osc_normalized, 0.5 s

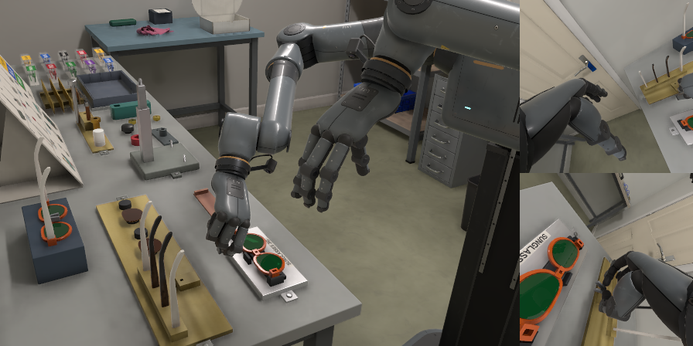R 619 -245 64, 39 -14 -91, 41 91 4, 1, tips 17 32 108, 25 55 109, 6 44 67, -13 41 60. L 582 -19 292, 0 0 -100, -100 0 0, 96, tips 17 13 122, 29 -106 123, 6 -107 125, -18 -107 121. Camera 1063 382 618, -58 -67 -46, -76 64 2

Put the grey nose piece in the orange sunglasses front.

[-0.414, 0.073, -0.037, -0.008, -0.005, -0.012, 0.99, -0.002, 0.013, -0.006, -0.007, -0.015, -0.015, 0.000, 0.002, -0.008, -0.002, 0.011, -0.018, 0.000, -0.003, -0.001, 0.000, 0.000, 0.000, -1.00, 0.000, 0.000, 0.000, 0.000, 0.000, 0.000, 0.000, 0.000, 0.000, 0.000, 0.000, 0.000]
